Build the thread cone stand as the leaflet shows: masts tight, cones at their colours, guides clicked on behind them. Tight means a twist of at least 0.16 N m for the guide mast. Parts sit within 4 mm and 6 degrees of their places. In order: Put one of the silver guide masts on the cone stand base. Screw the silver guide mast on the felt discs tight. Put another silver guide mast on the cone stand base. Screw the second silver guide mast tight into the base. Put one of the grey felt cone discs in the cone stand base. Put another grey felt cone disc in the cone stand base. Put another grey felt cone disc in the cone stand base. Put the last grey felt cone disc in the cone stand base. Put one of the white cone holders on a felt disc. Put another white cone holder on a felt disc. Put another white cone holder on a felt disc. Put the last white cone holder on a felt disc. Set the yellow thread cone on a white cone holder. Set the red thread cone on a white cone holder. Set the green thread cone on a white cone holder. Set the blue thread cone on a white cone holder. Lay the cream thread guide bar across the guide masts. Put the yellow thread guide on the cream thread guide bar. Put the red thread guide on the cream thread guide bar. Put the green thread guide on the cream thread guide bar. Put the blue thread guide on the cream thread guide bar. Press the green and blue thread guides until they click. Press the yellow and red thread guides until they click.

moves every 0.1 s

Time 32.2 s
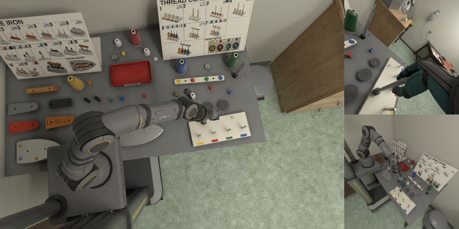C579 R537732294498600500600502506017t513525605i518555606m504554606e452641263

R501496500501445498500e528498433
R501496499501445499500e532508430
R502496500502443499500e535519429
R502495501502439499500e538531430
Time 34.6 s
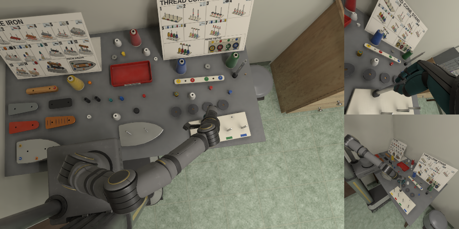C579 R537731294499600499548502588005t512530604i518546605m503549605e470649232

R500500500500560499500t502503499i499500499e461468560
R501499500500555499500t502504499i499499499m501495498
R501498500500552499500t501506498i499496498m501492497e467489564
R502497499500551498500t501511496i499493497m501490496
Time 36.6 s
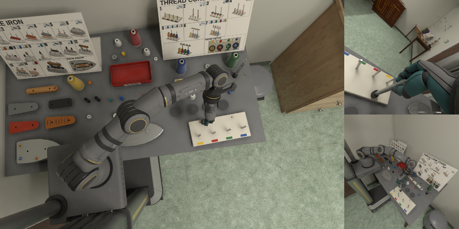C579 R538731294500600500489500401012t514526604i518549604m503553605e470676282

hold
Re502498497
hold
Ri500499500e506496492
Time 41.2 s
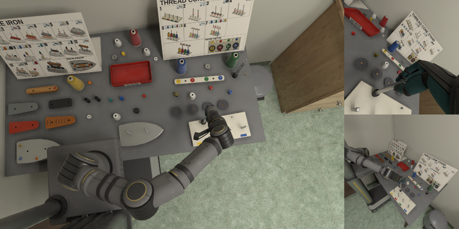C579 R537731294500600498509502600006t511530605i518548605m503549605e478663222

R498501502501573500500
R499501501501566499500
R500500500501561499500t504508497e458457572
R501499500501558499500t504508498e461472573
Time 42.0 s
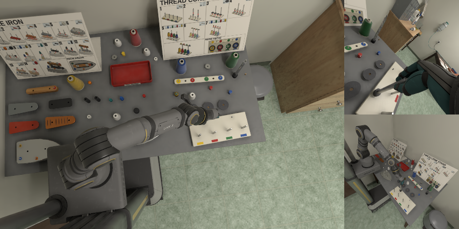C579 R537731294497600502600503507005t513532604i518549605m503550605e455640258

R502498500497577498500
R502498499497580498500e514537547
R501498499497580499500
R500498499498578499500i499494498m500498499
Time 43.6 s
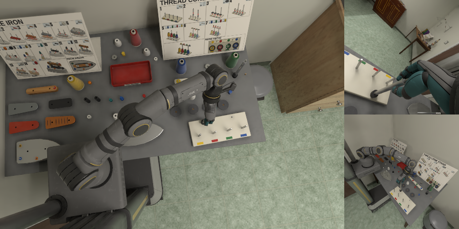C579 R538731294500600500490500400016t513524604i518553605m503553605e471675280

R500499501500459500500
R499498501500442500500m500501500e461436493
R498499501500431500500t500501500
R497499501500424500500i500501501
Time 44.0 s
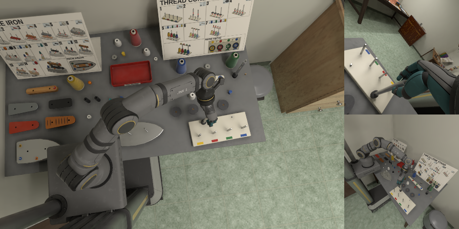C579 R539731294500600500542500409017t513524605i518554605m503554605e461658279

R497500502500420500500
R497500502501419500500
R496500502501419500500
R496500502501425500500
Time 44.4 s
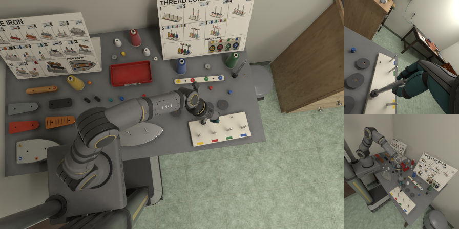C579 R538731294499600500593501464017t513524604i518555606m503554605e453643267

R497499501501433499500
R500498501501440499500
R501497500501444499500e530507430
R502497500501444499500
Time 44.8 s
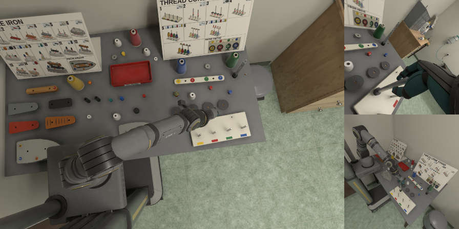C579 R537732294498600498590502544017t513524604i518555606m503554605e459640248

R502495501502443499500m500500501
R502494501503437499500
R503492500504430500500
R503493498504425500500
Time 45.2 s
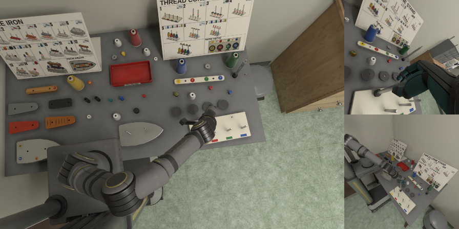C579 R536732295499600497543503590017t513524604i518555606m503554606e472653226

R503495497503422500500
R502498497502424501500
R501500498501427501500
R500501499501440502500t500505500i500493500m500494500
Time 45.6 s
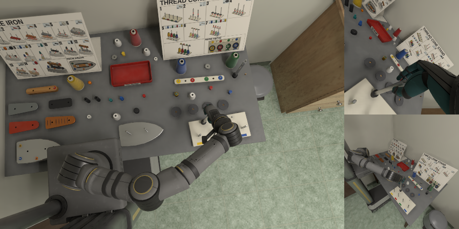C579 R538730294501600499461501592017t513524604i518555606m503554606e485673230

R498502499501461502500
Rt500505500
R498500499500494501500t500502499i500497499m500499499
Rt501507498i500495498m500499499
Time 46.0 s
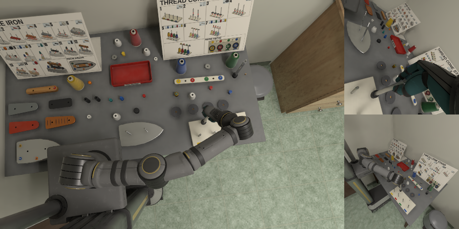C579 R537731294500600501433499574008t512528605i518548606m503549606e488681241

R499500500499501500500t501510496i500494497m500498498
R499500500499511500500t501511496i499494497
R499499501499530500500t501512496i499494497m500497498
R499498501500550500500t502513495i499493497m501496498
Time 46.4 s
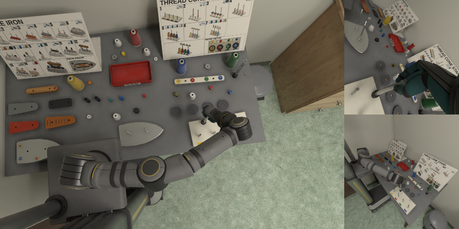C579 R538731294500600499441500581005t512529604i518547604m503548604e487679237

R499498501500566500500t502514495i499492497
R499498502501574500500t503515495i499491497
R499499502501578500500t503516494i499490496m500495498
R499500502501578499500
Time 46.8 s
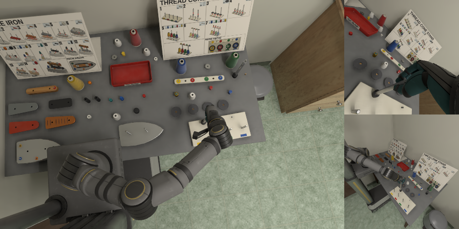C579 R537731294500600499513502599005t512530604i517546605m504548604e478661223

R499501501501572499500
R500501500501566499500i500492497
R500500499501560499500e459462570
R500499499500557499500e462476571
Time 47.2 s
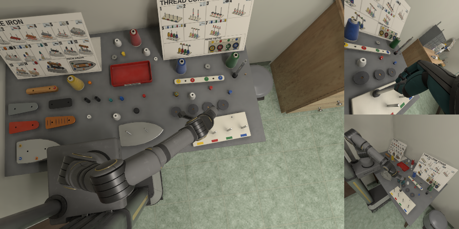C579 R537731294499600499578501563004t512531603i518546604m503550605e464643240

R501499499500556499500t503514495i499491496m500492497
R501499499500559499500
R502498499499566499500
R502498499498573499500e490519558
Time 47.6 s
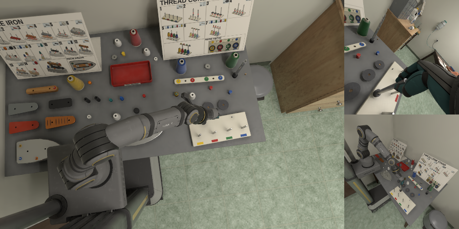C579 R537731295498600502600502504003t512532603i518547605m502549605e454640260

R502498498497578498500
R501498498497580498500t502512495
R500499498497580499500
R498499499498577500500t501512496i499491497m501494498
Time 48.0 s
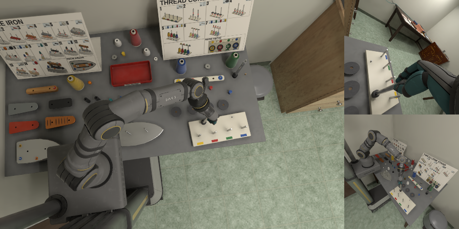C579 R538731294500600501567501426004t513530604i518546604m502548604e456651276

R497500500498571500500i500492498
R497499500499565500500t501512496i500494498m501496498
R496500500499547501500t501505498i500498499m500498499
Rt500500499i499501500m500501500
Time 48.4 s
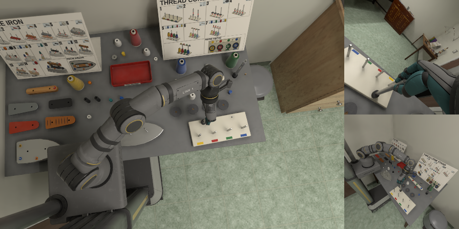C579 R539731294501600500500500400004t512529604i518545605m503548605e468671281

Rt500499500i499502500m500501500
R497499500t500499500i499502500m500502500
Rt500499500i500502500m500503500
R499500501500500500500t500499499i500502499m499504499
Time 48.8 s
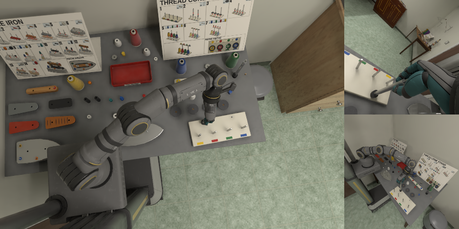C579 R538731294500600500491500400010t513526604i517549605m503549605e471675280

Rt500499499i500502499
Ri500502499m500502500
Ri500501500
R500499500500492500500t500500501i500502501m501501501
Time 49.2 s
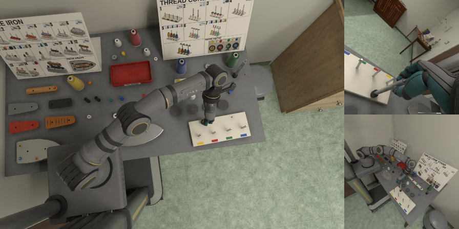C579 R538731294500600500491500400014t513525603i518551604m502553605e471675280

R500499500500473500500i500502501m501501501
R500499501500453500500t500499501i500502501e467446499
R499499501500437500500i500502500m500501500
R498499502500427500500m500501500
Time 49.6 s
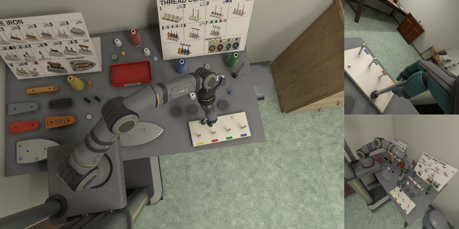C579 R539731294500600500539500408016t513524604i518553605m503554605e463662280

R497499502500422500500i500501500
R496500502500420500500
R496500502500419500500
R496501502501420500500
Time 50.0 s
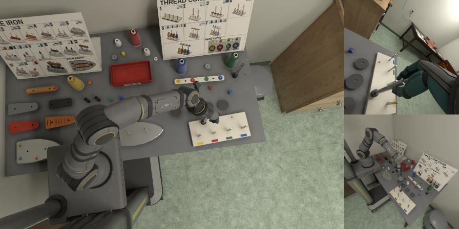C579 R538731294499600500595501470017t513524604i518554605m503554605e453645271

R497500502501426500500
R498498501501435499500
R500497501501441498500
R501497500501443498500e532510427
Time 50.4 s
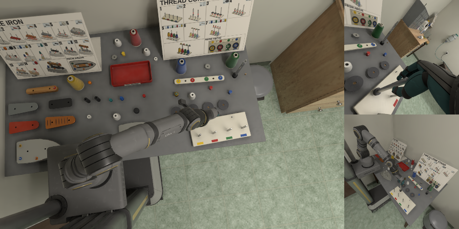C579 R537732294498600498591503541017t513524604i518554605m503554605e457640252

R501496501502443499500
R502494501503440499500
R502493501503433500500
R503492500504427499500
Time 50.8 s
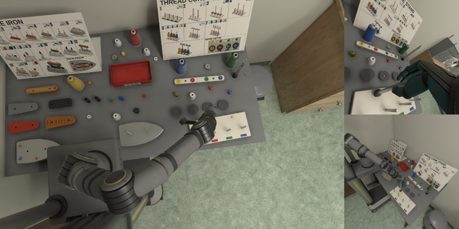C579 R536732295499600497545503589017t513524604i518554605m503555605e470649230

R503494498503422500500
R503496497503422500500
R502499497502425501500
R500501498501430501500t500502500i500499500m500498500
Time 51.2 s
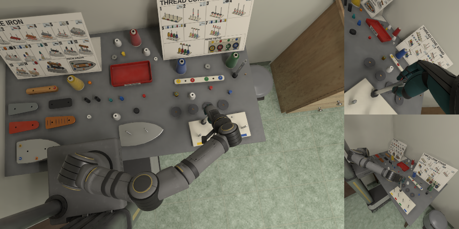C579 R538730294501600499463501593017t513524604i518554605m503555605e483670228

R499501499501448501500t500505500i500495500m500495500
Rm500495500
Rt500505500i500495500m500495500
Rt500503499i500499499m500499499
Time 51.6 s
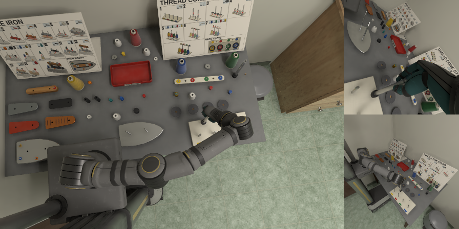C579 R538731294500600501433500574008t513528605i518550605m503549606e487680241

Rt501509497i500495498m500498499
R499500501499502501500t501511495i500494497m500498498
R499499501500518500500t501511496
R499499502500539500500t501511496i499494498m501497498
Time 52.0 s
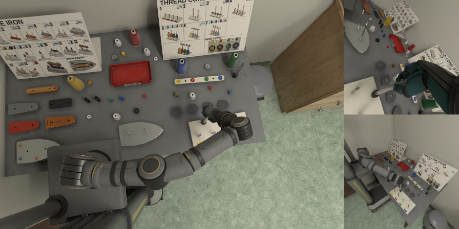C579 R538731294500600500440500580005t513530604i518548604m503549604e487680240

R498498502500558500500t501510497i499496499m501498499
R498499502500570500500i499495498m500497499e469447448
R498499502501576500500
R498500502501578500500t501513496i500494498
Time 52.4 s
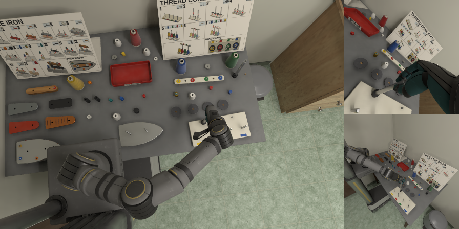C579 R537731294500600498510502599005t513530604i518548604m503548604e479664224

R499500501501576500500t502515495i500493498
R499501501501570500500t503516493i499492497m501496498
R500501500500564499500t504516494m501495498
R500500500500559499500t504516494i499492497m501493498e459467574
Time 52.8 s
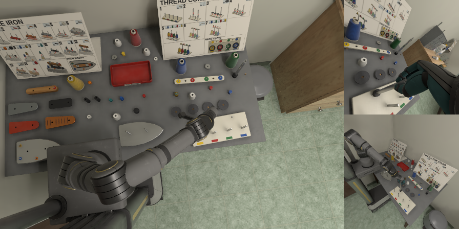C579 R537731294498600499577502564004t512532603i517547604m503550604e466644236

R501499500500556499500e463481570
R501498500501555499500
R502499500500561499500m500491496e475503562
R502498499499569498500
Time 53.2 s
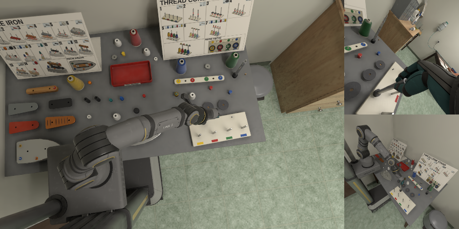C579 R537731295497600502600503506003t513533603i518548604m503550605e455640257

R502498499497575498500t503513495i499491496
R502498498497579498500
R501498498497580499500m501493498e520543543
R500499499498580499500
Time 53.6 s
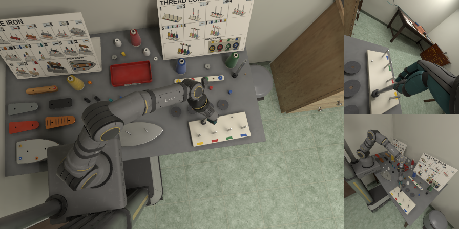C579 R538731294500600502569502428003t514531604i518547604m503548605e455649273

R499499500498576500500i499493498m501495498
R498500500498570500500t501514495i499494498
R498500500499559501500t501508497i499496498m500497498
R497500500499538501500t500502500i500499500m500499500
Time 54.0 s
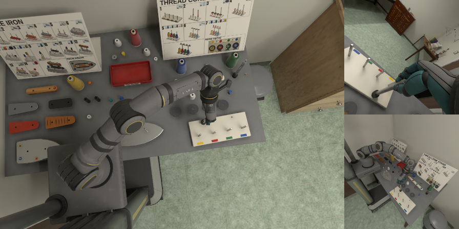C579 R539731294501600501501501400004t513530604i518547604m503548605e467668280

R497499499t501500500i500501500m500501500
Rt501499500i500502500m500502500
Rt500499499i500502499m500503499
Rt500499499i500503500m500503500
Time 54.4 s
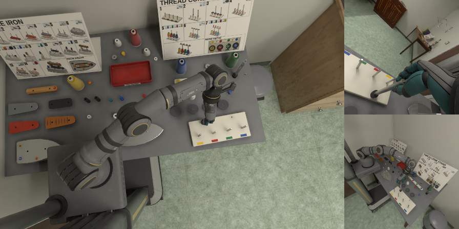C579 R538731294500600500491500400010t514527605i518549604m503550605e471674280

Rt500499499i500504500m500503500
Ri500502500
R499500501500499500500i500499500
R500500501500483500500i500499500
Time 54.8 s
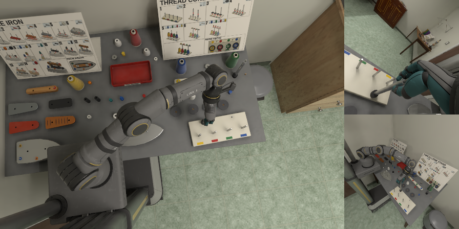C579 R538731294500600500491500400013t514526604i518551604m503553605e471674280

R500499501500463500500i500499500
R499499501500444500500m500501500e462437495
R498499501500431500500t499499500i500502500m500502500
R498499501500424500500t499499501i500503501
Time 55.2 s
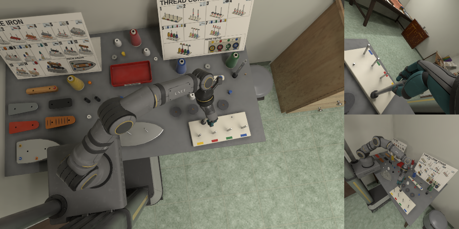C579 R538731294500600500548500413015t514525604i518551604m503554605e462659279

R497500502500420500500
R496500502500420500500
R496500502500419500500
R496500502501423500500
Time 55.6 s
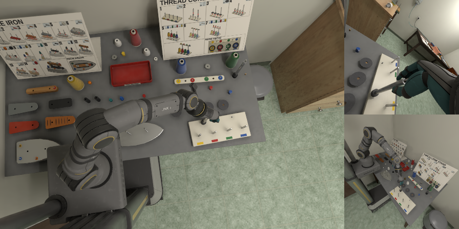C579 R538731294498600500598501482016t513525605i518553605m503555605e453643268

R497499501501431500500
R499498500501439499500i499501500m501500500
R501497500501443498500t500499500e529506430
R501497500502443499500
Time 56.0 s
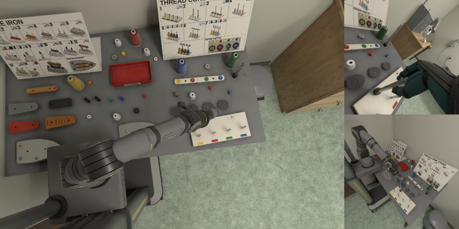C579 R537732294498600498587503549017t513525605i517554605m504555605e459640249

R502496501502442499500
R502494501503436499500
R503492500504430499500
R504493498504424500500
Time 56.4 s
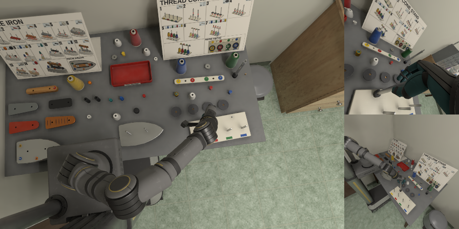C579 R536731295500600498534502594018t513524605i517554605m504555605e472652227

R504495497503422500500
R502498497502423501500
R501500498501427501500
R499501498501438502500t500505500i500496500m500496500
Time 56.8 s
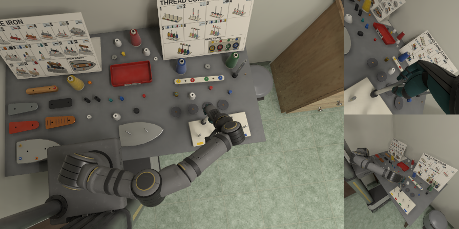C579 R538730294501600499462501593018t513524605i517554605m504555605e485673230

R498502498501459502500t500506500
Ri500495500m500496500
R498500499500493501500
R499500500499499500500t500505498i500498499m500500499
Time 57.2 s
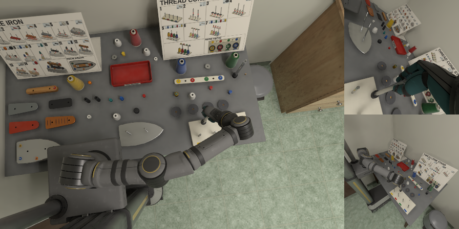C579 R537731294500600501432499574009t513528605i517549605m504550605e488681241

Rt501511496i500495498m500498499
R499500501499509500500
R499499502500528500500
R499499502500548500500t501511496i500495498m500498499
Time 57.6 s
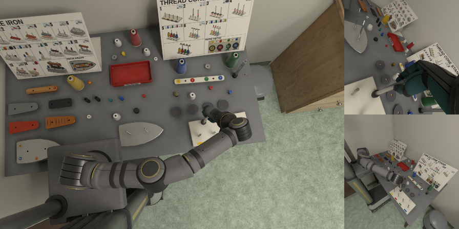C579 R538731294500600499444501583006t513530604i518548604m504550604e487679238

R499498502500565500500
R498499502501574500500t501512496i499494498m500497499
R498499502501578500500
R498500502501578499500t502514495i499493498m500496499
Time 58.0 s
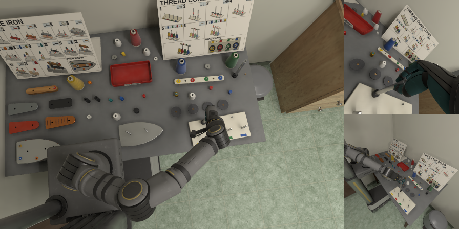C579 R537731294499600499521502598005t512530604i517547604m504550604e478662223

R499501502501573499500t503516494i500492497m500496498
R500501501500567499500t504517494m500495498
R500500500501562499500e459460571
R501499500501558499500i499492497m500493498e462474572
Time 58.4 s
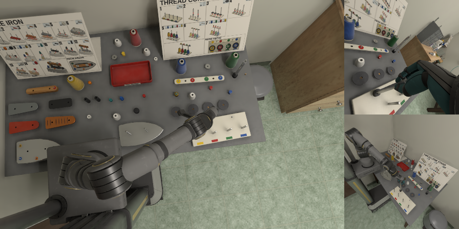C579 R537731294499600499582502558003t512533603i518546604m503551605e464643239

R501498500501555499500
R502498500500557499500e472497565
R502498500499564499500t503513495m501491497
R503498499498572498500
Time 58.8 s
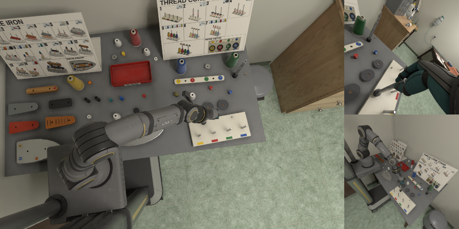C579 R537731295497600502600503497003t513533604i519547604m503551605e454640259

R503498498497577498500t502511496i498492497
R502498498497579498500t501510496i498493497m501493496
R500499498497580499500t501510497i499494498m501494497
R499499499498579500500t501510497i499496499m501496498e534558531
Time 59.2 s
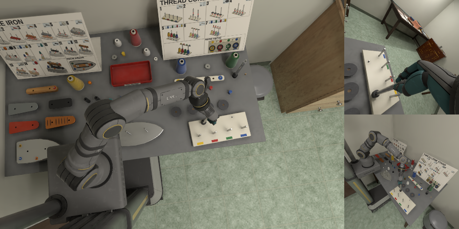C579 R538731294500600502562501421004t513531604i518546604m503549605e456650275

R498500500498576500500
R497500500498569501500t500508498i499497499m500497499
R496500499499548501500t500503499i500499499m500499499
R496500499499526501500t500501500i501500500m500501500
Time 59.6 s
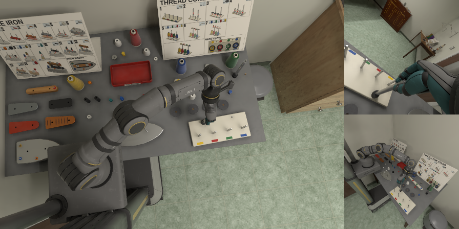C579 R539731294501600501500501400006t513529605i517546605m503549605e469671280

Rt501500500i501501500
Rt501500499i500502500m500502500
Rt500499499i500502500m500503500
R499500501t499498499i500504500m500504500
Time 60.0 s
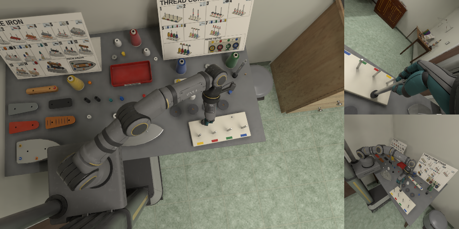C579 R538731294500600500492500400011t514526605i518549605m503551605e471674280

Rt499498499
Rm500501500
hold
R500499501500489500500i500501500m500501500
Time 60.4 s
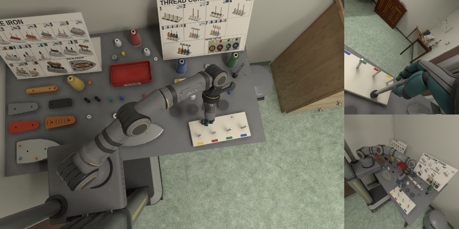C579 R538731294500600500492500400015t513525604i518552605m503553605e471674280

R500499501500469500500i499502500
R500499501500449500500
R498499501500434500500t499499501e459434489
R498499501500426500500
